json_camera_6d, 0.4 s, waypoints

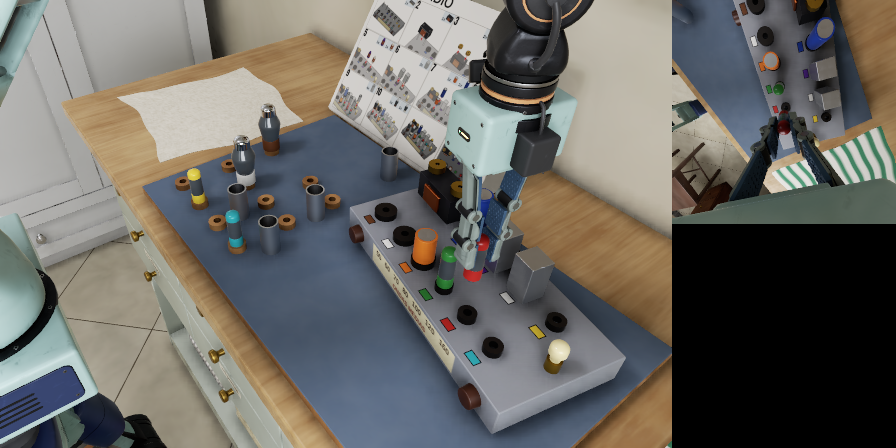R 157 23 601, 0 76 66, 92 -25 30, 19. Base. Camera 600, 0 -75 -66
{"arm": {"position": [0.157, 0.023, 0.601], "rotation": [-0.392, -0.604, 0.693, 0.920, -0.254, 0.299], "gripper": 0.019}, "base": [0.000, 0.000, 0.000]}

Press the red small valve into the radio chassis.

{"arm": {"position": [0.161, 0.049, 0.622], "rotation": [-0.395, -0.601, 0.695, 0.919, -0.260, 0.297], "gripper": 0.001}, "base": [0.000, 0.000, 0.000]}
